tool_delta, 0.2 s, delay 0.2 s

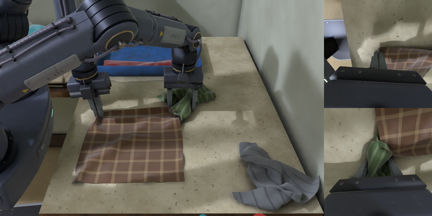R 61 595 834, 0 100 0, -100 0 1, 61. L -188 594 794, 15 99 0, 99 -15 -1, 3. Base. Camera 611, 0 59 81, 100 0 0

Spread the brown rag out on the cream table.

R501499500500500500496 L500500500500500500501
